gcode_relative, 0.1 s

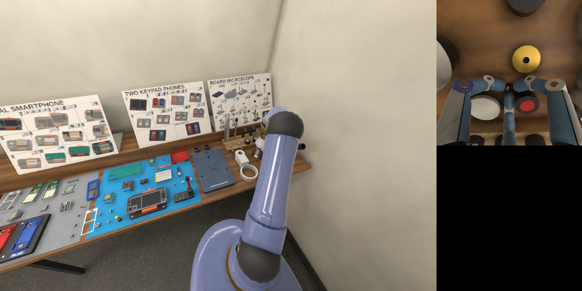R 496 -310 -3, -2 -2 -100, 57 82 -3, 16, tips 0 -16 133, 14 8 132, -14 8 132. Base. Camera 18 124 648, 68 -23 -69, -32 -95 0

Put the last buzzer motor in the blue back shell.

G91 G1 X0.0 Y0.0 Z0.0 A0.0 B0.0 C0.0 S6.8
